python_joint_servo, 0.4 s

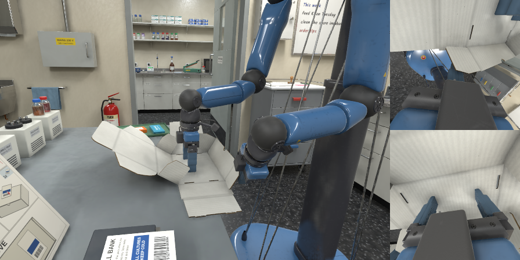R joints -29 13 75 0 -88 26, 460 -6 795, 0 0 -100, 4 -100 0, 93. L joints 17 -15 102 32 -98 -17, 321 166 812, -2 -56 -83, -3 -83 56, 0. Torso joints 744. Base. Camera 562 738 1152, -15 -94 -30, -99 15 2
right.servo_j([-0.503, 0.233, 1.308, -0.001, -1.540, 0.462])
right.gripper.move(0.093)
left.servo_j([0.295, -0.257, 1.783, 0.562, -1.719, -0.302])
left.gripper.move(0.000)
torso.move(0.744)
base.move(0.000, 0.000, 0.000)

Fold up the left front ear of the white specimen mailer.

right.servo_j([-0.500, 0.235, 1.274, 0.005, -1.511, 0.460])
right.gripper.move(0.094)
left.servo_j([0.159, -0.141, 1.767, 0.590, -1.688, -0.071])
torso.move(0.743)
